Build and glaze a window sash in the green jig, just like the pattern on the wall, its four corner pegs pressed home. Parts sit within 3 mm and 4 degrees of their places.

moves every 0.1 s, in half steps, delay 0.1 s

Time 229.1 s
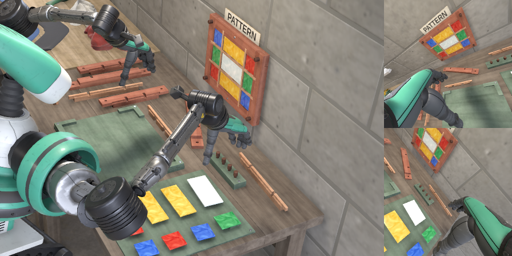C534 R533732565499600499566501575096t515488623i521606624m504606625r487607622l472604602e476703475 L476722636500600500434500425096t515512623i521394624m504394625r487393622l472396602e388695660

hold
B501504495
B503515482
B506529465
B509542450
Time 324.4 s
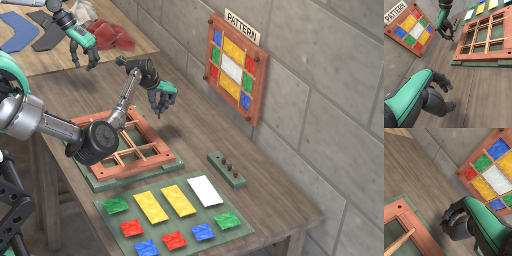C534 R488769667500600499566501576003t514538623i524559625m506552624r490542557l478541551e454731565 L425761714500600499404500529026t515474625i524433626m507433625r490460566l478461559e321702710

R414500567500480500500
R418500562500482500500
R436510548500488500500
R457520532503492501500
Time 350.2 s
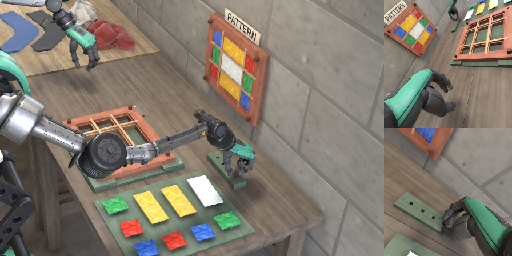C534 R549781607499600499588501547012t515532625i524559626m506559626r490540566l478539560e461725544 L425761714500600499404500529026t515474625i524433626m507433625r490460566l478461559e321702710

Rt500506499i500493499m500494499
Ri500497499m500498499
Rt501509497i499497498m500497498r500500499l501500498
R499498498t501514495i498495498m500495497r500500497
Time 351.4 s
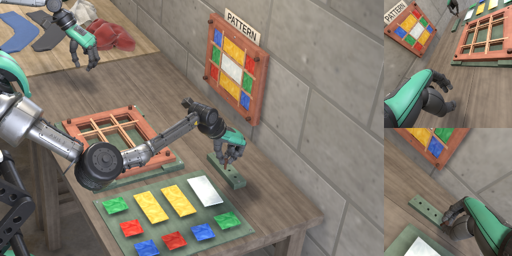C534 R538769606501600499582500557004t515536624i524554625m506556625r490540560l479539554e460725531 L425761714500600499404500529026t515474625i524433626m507433625r490460566l478461559e321702710

R391502491499466503500
R392502489499466503500r500501498l500501499
R392502489501464502500
R393500490501466502500
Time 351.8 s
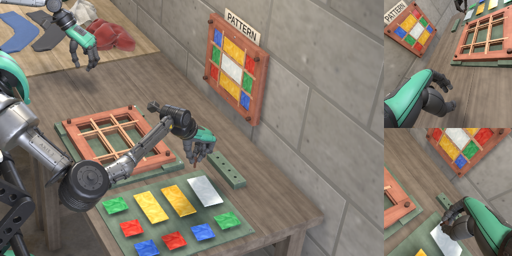C534 R516769604501600499566500575004t515536624i524555625m506556625r490541557l479540552e453726515 L425761714500600499404500529026t515474625i524433626m507433625r490460566l478461559e321702710

R393502490499466503500r499502499l500501499
R392502489499466503500
R392502489499466503500
R393502490499466503500e483466457
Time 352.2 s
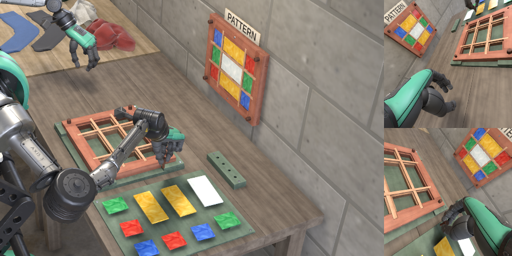C534 R493769602502600499545500589004t515536624i524555625m506556625r490543556l478541551e448722503 L425761714500600499404500529026t515474625i524433626m507433625r490460566l478461559e321702710

R393502490502466504500e486466463
R393502490501466502500
R395502490499466503500
R402502491499468503500
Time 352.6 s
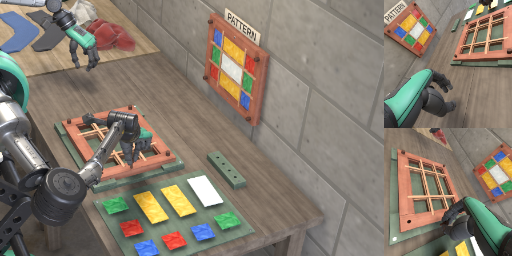C534 R471769600501600500523500597004t515536624i524555625m506556625r490543556l478541551e444715495 L425761714500600499404500529026t515474625i524433626m507433625r490460566l478461559e321702710

R422512493501474502500
R446522496501482502500
R472516497
hold
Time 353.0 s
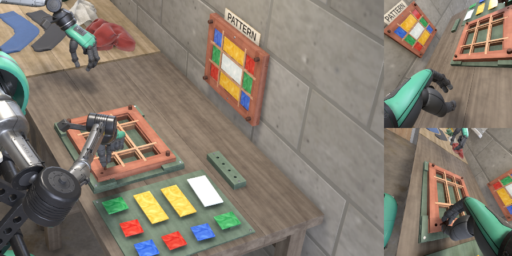C534 R454771598501600500504500600004t515536624i524555625m506556625r490543556l478541551e442713492 L425761714500600499404500529026t515474625i524433626m507433625r490460566l478461559e321702710

R500500500
hold
R500502500
R500506500501500502500
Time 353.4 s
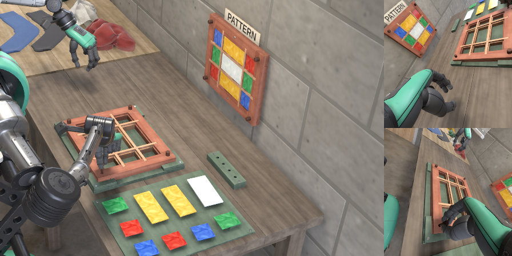C534 R453772598500600500503500600004t515536624i524555625m506556625r490543556l478541551e442713492 L425761714500600499404500529026t515474625i524433626m507433625r490460566l478461559e321702710

R499512498
R501514497
R502512499
R500508500
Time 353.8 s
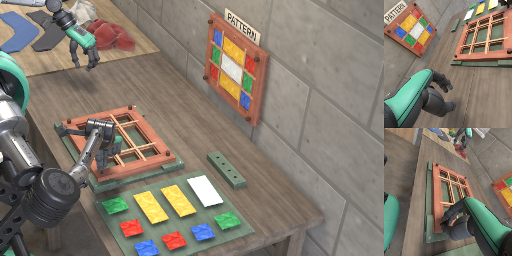C534 R453774598499600500503500600004t515536624i524555625m506556625r490543556l478541551e442713492 L425761714500600499404500529026t515474625i524433626m507433625r490460566l478461559e321702710

Rt501510497m500495498
Rt501508498i499496499
Rt501509497
Rt501507498m500496498
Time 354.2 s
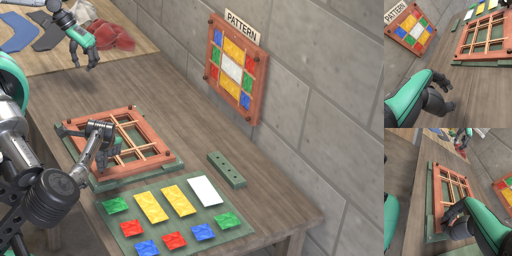C534 R453775598499600500503500600004t515536624i524555626m506556625r490543556l478541551e441714492 L425761714500600499404500529026t515474625i524433626m507433625r490460566l478461559e321702710

R500502500t500503499i500499499m500499499
Rt500499500i500501500m500501500
Rt500499500m500501500
R500500500t500498500i500502500m500502500
R500482500t500498500i500503500m500503500
R501466497t500495500i500508500m500506500r500499501l500499501
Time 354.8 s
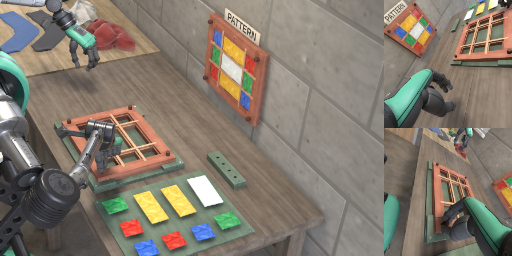C534 R453775598499600500503500600008t515534625i524556626m507558625r490543556l478541551e441714492 L425761714500600499404500529026t515474625i524433626m507433625r490460566l478461559e321702710

R509472481t500490500i500512500m500511500r500499502
R515490465497500499500t500492500m500509500r500498506l500499504
R511506471r500499504
R505518487r500499507l501499506
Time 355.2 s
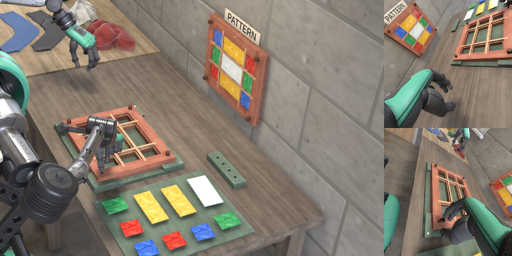C534 R455771594500600500503500600027t515526625i524567625m507568625r490542558l478540552e441707489 L425761714500600499404500529026t515474625i524433626m507433625r490460566l478461559e321702710

R501524497
R499526498r500499504l501499504
R502528499i499501500r500500502
R501530497
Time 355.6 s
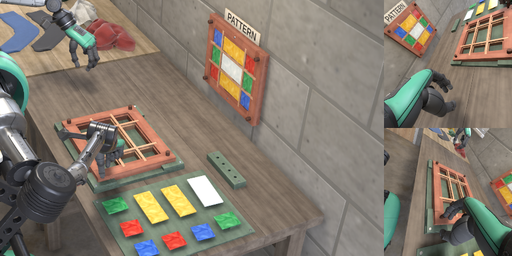C534 R455774593500600500503500600029t515524625i524568625m507569625r490540565l478539558e441707488 L425761714500600499404500529026t515474625i524433626m507433625r490460566l478461559e321702710

R502526495i499502501
R502518495i500502501
Ri500503502
Ri500504502
hold
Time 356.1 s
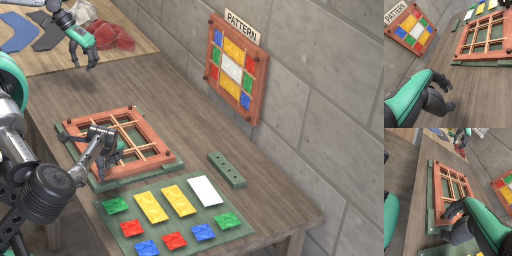C534 R455775594500600501503499600029t515524625i523567625m507570625r490540566l479539559e440708489 L425761714500600499404500529026t515474625i524433626m507433625r490460566l478461559e321702710

Ri500505502
R503514492t500498500i500508502m500502500
R506496493496502500500t500492500i500515501m500508500
R514478496496506500500t500487500i500522500m500513500
R539472500497516499500t500483500i500525498m500516500
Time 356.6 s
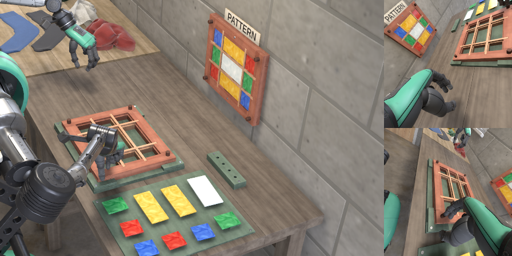C534 R456774592499600500504500600041t515520625i523577626m507574625r490540566l479539559e440707488 L425761714500600499404500529026t515474625i524433626m507433625r490460566l478461559e321702710

R565480500499528498500t500486500i500512499m500514500
R578490498500536500500i500502500m500508500
R580496498500536500500i500496501
R581498499501536497500
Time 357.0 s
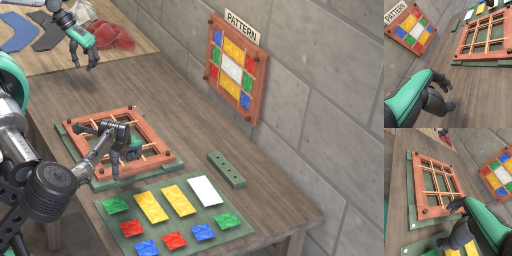C534 R469771592499600500524501597072t515504625i523592625m507590625r490540566l479539559e441707489 L425761714500600499404500529026t515474625i524433626m507433625r490460566l478461559e321702710

R581500499501536497500
R581500499500536500500
R581500499500536500500
R580498498501536497500
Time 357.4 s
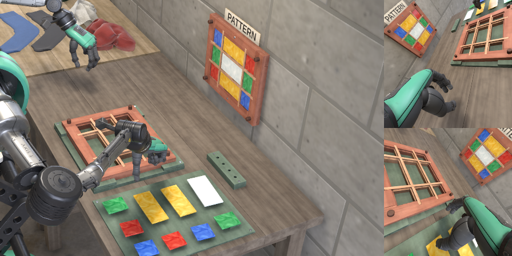C534 R486771592499600500549500587072t515503625i523590626m507590625r490540566l479539559e443712492 L425761714500600499404500529026t515474625i524433626m507433625r490460566l478461559e321702710

R578500498501536497500
R579498500501536497500
R581500499499536498500
R580500498499536498500
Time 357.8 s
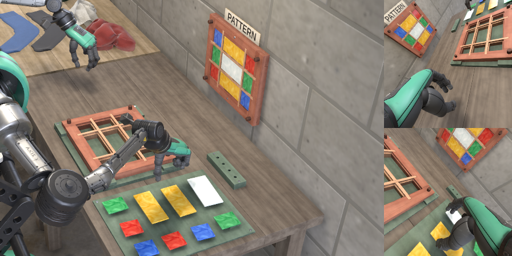C534 R503771592500600501570499571072t515503625i523590626m507590625r490540566l479539559e446719498 L425761714500600499404500529026t515474625i524433626m507433625r490460566l478461559e321702710

R578504498499536498500
R578516498499536498500
R576530499499536498500
R559544500501528497500
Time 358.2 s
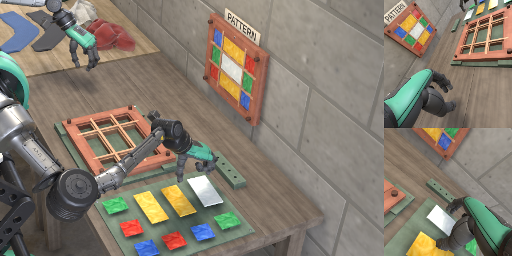C534 R520773591500600500586500550072t515503625i523590626m507590625r490540566l479539559e449725508 L425761714500600499404500529026t515474625i524433626m507433625r490460566l478461559e321702710

R537548499501516497500
R516534497499508498500
hold
R498500501499500498500
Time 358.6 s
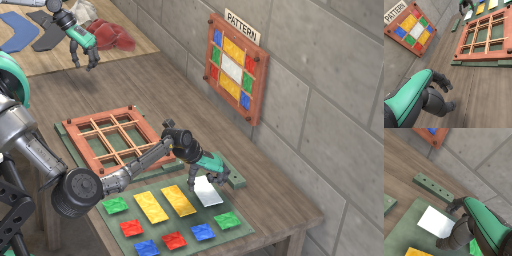C534 R527781591501600500592499540072t515504625i523590626m507590625r490540566l479539559e450730515 L425761714500600499404500529026t515474625i524433626m507433625r490460566l478461559e321702710

R498500501
R498504501t500502500i500499500m500497500
R498516501t500507500i500494500m500495500
R498528501t500509500i500491500e498502501
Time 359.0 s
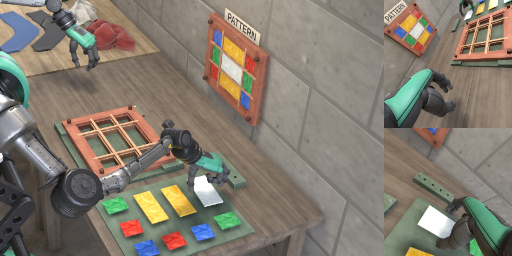C534 R527782591501600500591499540070t515504625i523590626m507589625r490540566l479539559e450730515 L425761714500600499404500529026t515474625i524433626m507433625r490460566l478461559e321702710

R498522501t500504500i500497500m500495500
R499508498501500497500t500503500i500497500m500495500
Rt500502500i500499500m500498500
Rt501514498i500493499m500494498r500500498l500501498
